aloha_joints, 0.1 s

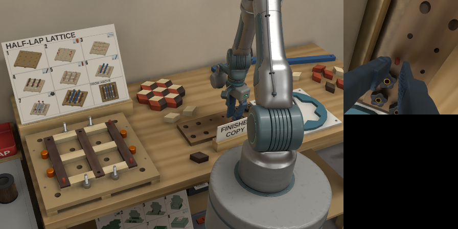R joints 20 39 122 -1 19 60, 452 -156 68, 0 0 -100, 98 19 0, 18. Torso joints 298. Base. Camera -657 631 1077, 72 -34 -60, -41 -91 2
[0.352, 0.673, 2.126, -0.012, 0.339, 1.043, 0.20, 0.298, 0.000, 0.000, 0.000]

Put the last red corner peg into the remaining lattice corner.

[0.348, 0.714, 2.119, -0.013, 0.306, 1.048, 0.20, 0.298, 0.000, 0.000, 0.000]
